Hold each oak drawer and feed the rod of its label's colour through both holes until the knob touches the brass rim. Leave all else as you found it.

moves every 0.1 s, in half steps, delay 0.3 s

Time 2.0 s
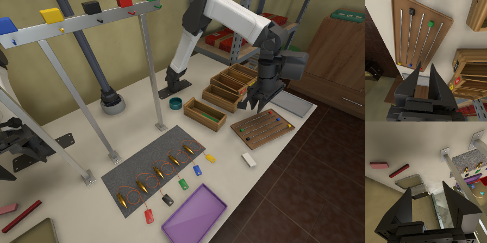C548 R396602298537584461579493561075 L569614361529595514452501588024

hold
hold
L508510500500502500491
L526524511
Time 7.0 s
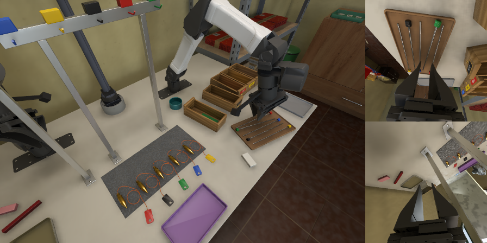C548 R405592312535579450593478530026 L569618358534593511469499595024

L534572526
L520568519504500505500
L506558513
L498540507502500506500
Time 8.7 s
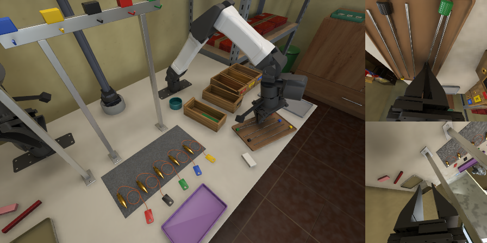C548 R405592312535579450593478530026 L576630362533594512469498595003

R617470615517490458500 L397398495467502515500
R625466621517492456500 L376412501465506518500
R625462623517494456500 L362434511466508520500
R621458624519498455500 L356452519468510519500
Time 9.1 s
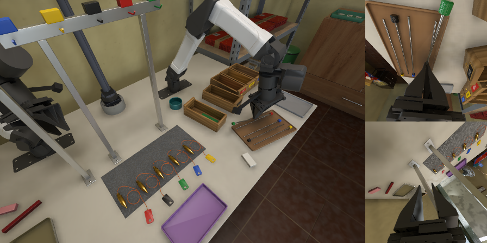C548 R420590327551576460585460534026 L566618361526597503469505595003

R618462625519500455500 L350464529470510521500
R614462626517502456500 L347468532472512520500
R611464623517502456500 L349468533470512519500
R607464618515502456500 L351468533470514519500
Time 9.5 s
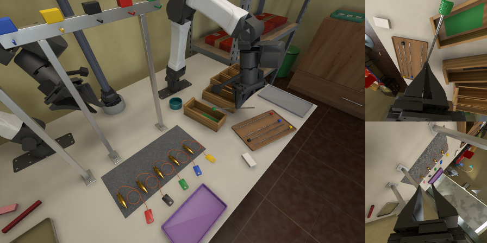C548 R440585347570564468572437531026 L543609364515597484472520594003

R596466606514504461500 L356468534470512519500
R584468595513504465500 L362470532474512518500
R569476578513504472500 L375474528475510515500
R559484563510504476500 L390480524477510515500
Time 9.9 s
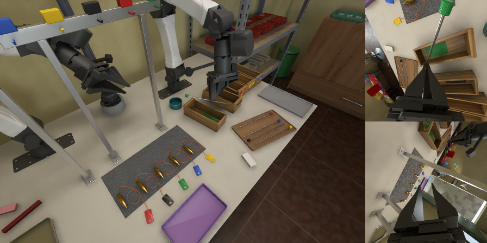C548 R457580366583548472555420524026 L519603369504594466477534591003

R538490541 L410486521481510514500
R523492523 L428492518484508511500
L452496513
L471498508495502505500
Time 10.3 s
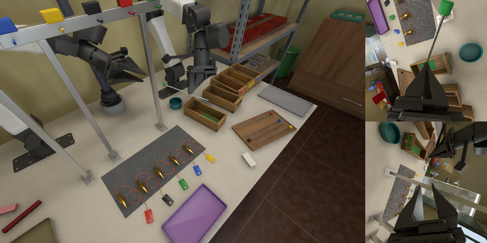C548 R467578377588539472545413519026 L501599373496588453479545587003

R506490507 L485500504
hold
R510494506 L490500503
R524510497501500496500 L494498502499502502500
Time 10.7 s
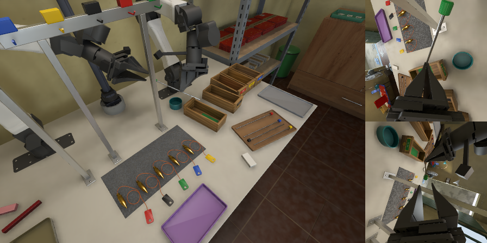C548 R468578378588539472545413519026 L496598374494586450480548585003

R539526489499500496500 L498496499498502501500
R545526490499500496500
R543522490499500498500
R530516496
L498496499
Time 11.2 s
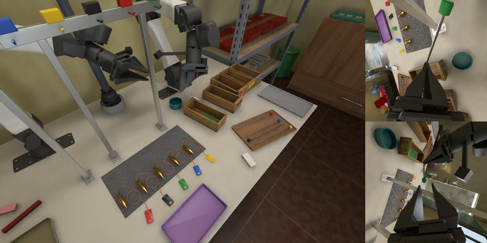C548 R471579377589537472543412519026 L496598374493586450480548585003

hold
hold
R497508503501500502500
R489514507501498504500
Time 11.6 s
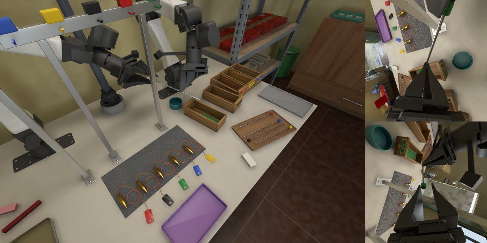C548 R476581376589536472542411519026 L496598374494586450480548585003

R489514505
R490514503
hold
hold
R493506504499500502474
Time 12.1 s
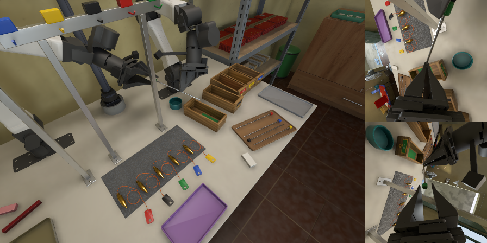C548 R475582377589537472543412519026 L496598374494586450480548585003

hold
hold
hold
hold
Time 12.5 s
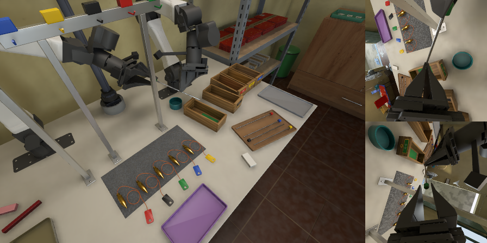C548 R475583377589537472543412519011 L496598374494586450480548585003

hold
R498502499500500500500 L498498499498500501523
R499498496501500498500 L501496502501500502500
L516478512502498501500
R500496500501500498500 L535464521507494502500
R500494500 L564470507518480499500
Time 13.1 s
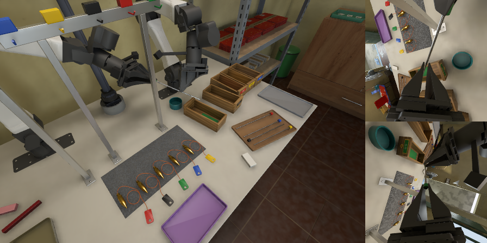C548 R475583377589537472543412519011 L496598374494586450480548585021

R496492499 L583496485532468495500
R469476509499498496500 L593520470544458494500
R440458515496496495500 L594532466551454496500
R409438523493492491500 L595534459550452494500
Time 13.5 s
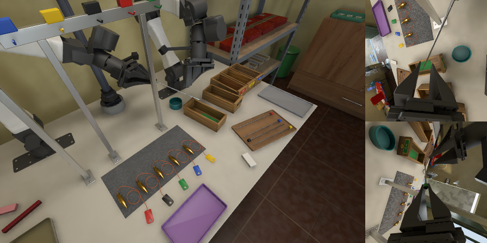C548 R475583377589537472543412519011 L505595376498591458472540588026

R395428525493490489500 L594536457550450492500
R398424522492490488500 L588540457547452489500
R411428516494492487500 L581540457545454490500
R437440511497492488500 L572540461540460489500
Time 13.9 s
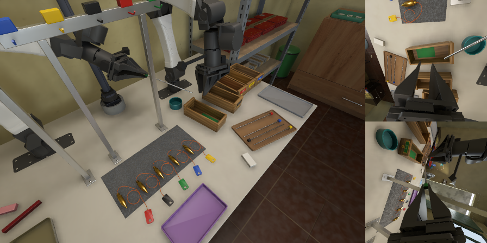C548 R465576380591534475540411522011 L518600371507598483452518586026

R463450510499494488500 L564538468537464490500
R483460507 L551540475526472491500
L542540478519480493500
L527532484
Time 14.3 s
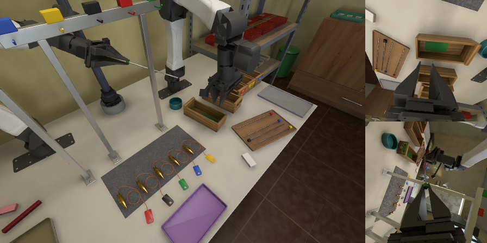C548 R451566384594527480532410528011 L533607364513598514430500571026

hold
L507506494501498498500
L507502494
hold
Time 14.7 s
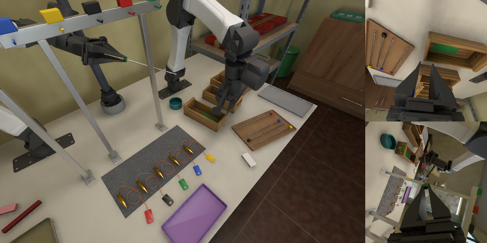C548 R450565384594527480532410529011 L537612362514596523424496565026

R498478499 L505504495
R498486499501500498500 L504524501501500498500
R499494496500500500500 L504548505504500499500
R499496496 L502564508506500500500
L500568508
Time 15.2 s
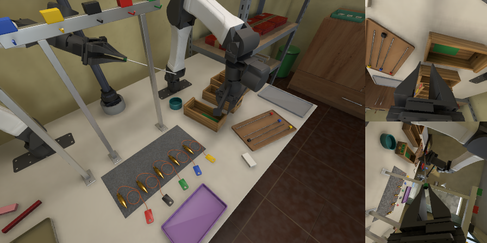C548 R450565384594526480532410529011 L538613361515596523423497564026

L502558506
L499548504
L499534504
L500520506502500499474
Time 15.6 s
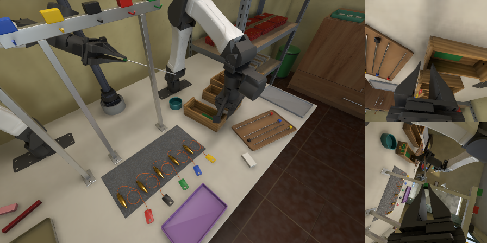C548 R450565384594527480532410530011 L538622362515596524423496564026

L499508504
L499502502502500499500
hold
hold
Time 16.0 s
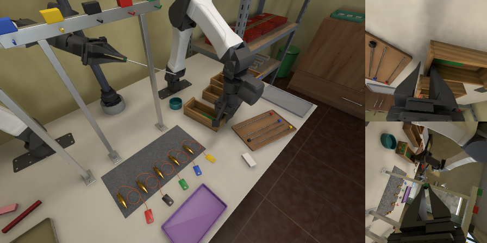C548 R450565384594527480532410530011 L538625361515596523423496564006

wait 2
L499468504497500503500
L498440509494496508500
L496434516480486518500
L498444523468474526500
L500456531457464533500
L494464539454462536500
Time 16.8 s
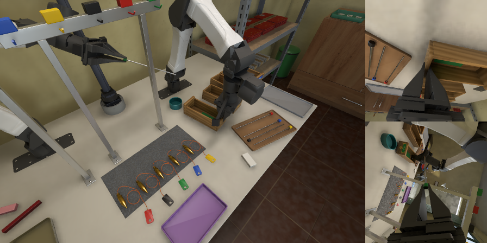C548 R450565384594527480532410530011 L538622363511597523423494563007

L487468543455460539500
L485466544453460540500
L487462543451458540500
L487460543450456539500
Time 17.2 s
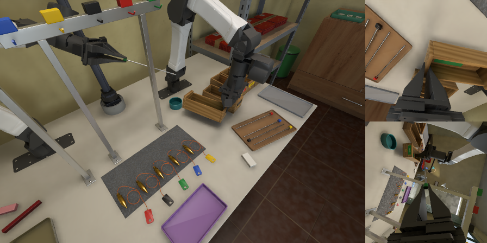C548 R450565384594527480532410530011 L539616367494600504414493550007

L488460541450456539500
L492462538450456537500
L496466536452456536500
L497472536454456538500
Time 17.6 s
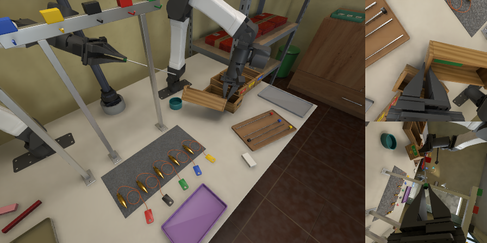C548 R450565384594527480532410530011 L538612374476594474406484530007

L499476534458458535500
L498480532461462532500
L486478523469470523500
L475472513477480515500
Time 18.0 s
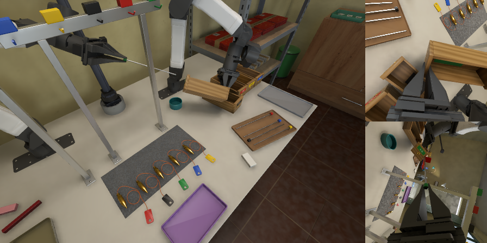C548 R450565384594527480532410530011 L539607381470578445405472512007

L476474504484488511500
hold
hold
hold
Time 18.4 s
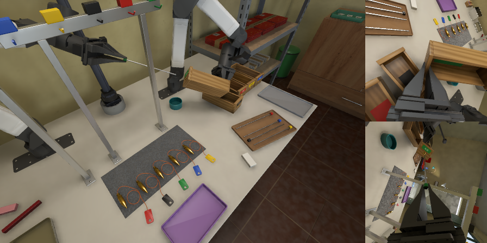C548 R450565384594527480532410530011 L537605387473564428407462501007

L493484498495494504500
L491486498497492503500
L484486496497492505500
L478484496498494507500
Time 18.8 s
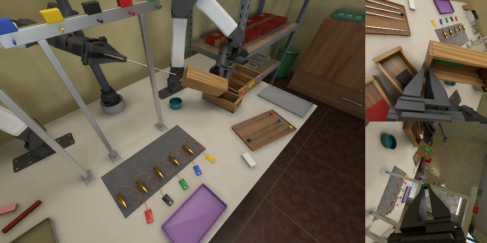C548 R450565384594527480532410530011 L536605387473563427408462500007

L476482494
L478482496
L482486497
hold
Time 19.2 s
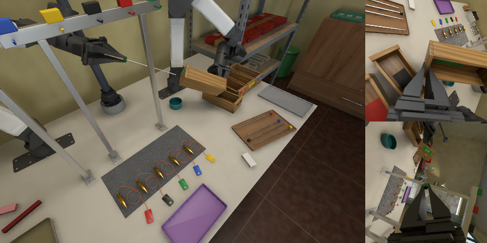C548 R450565384594527480532410530011 L534604387474564427408461499007

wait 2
L485488498495498505500
L479490500497500505500
L473488499
L475486499
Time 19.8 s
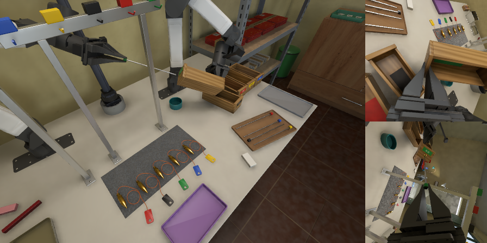C548 R450565384594527480532410530011 L533603387475564427408461498007

L478486496
L484488494498498507500
L488494493498498507500
L490498494497498505500
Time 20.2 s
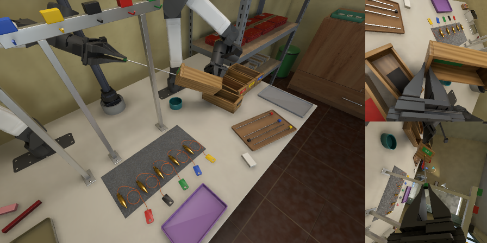C548 R450565384594527480532410530011 L530603387474564428408461499007

L490496501
L491492505
L495486505496498501500
L495482504
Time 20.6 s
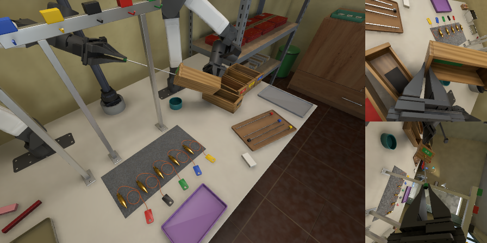C548 R450565384594527480532410530011 L529603386473564428408461499007

L485482498497498505500
L475486492498498509500
L473486493
L473490493499500511500
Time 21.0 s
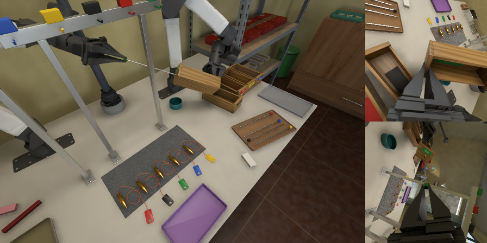C548 R450565384594527480532410530011 L529603387475564427407462499007

L474490495
R499494502
L476490494
L487490489495502514500
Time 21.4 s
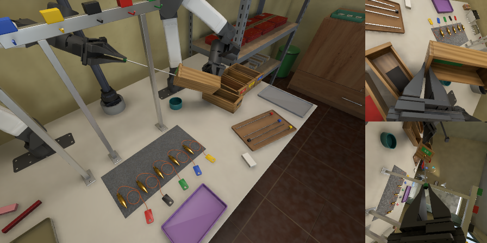C548 R450565384594527479532410530011 L529602387477565427407464498007

L498490484493502512500
L494486485
L489480489
L489480491
L490484488493498506500
L490488492
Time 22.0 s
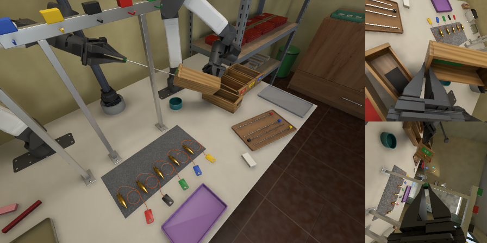C548 R450565384594527479532410530011 L529603386474564428407462499007

L489490499495498504500
L492486502
L492482502
L483482498496500507500
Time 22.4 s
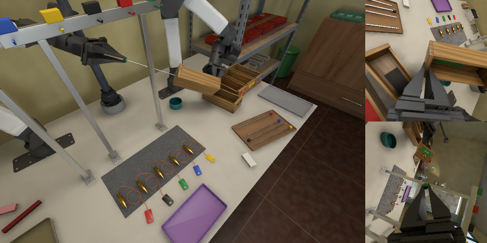C548 R450566384594527479532410530011 L529603386475564428407462499007

L473482493497500511500
L471482493
hold
hold
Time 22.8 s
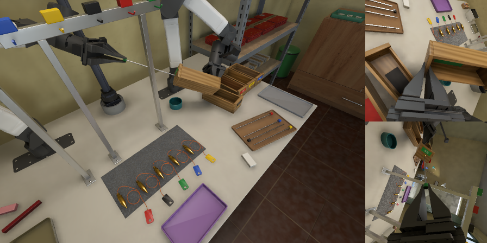C548 R450566384594527479532410530011 L529603386475564428407463499007

L471488493
hold
L473488493496500516500
L485488492
L497488490494500514500
L500484492493498512500
L498480494
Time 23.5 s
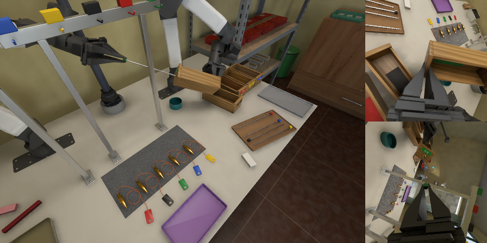C548 R450565384594527479532410530011 L529602386476565428407464499007

L492480492
L489488489493500506500
L485492492495500505500
L484496496495500504500
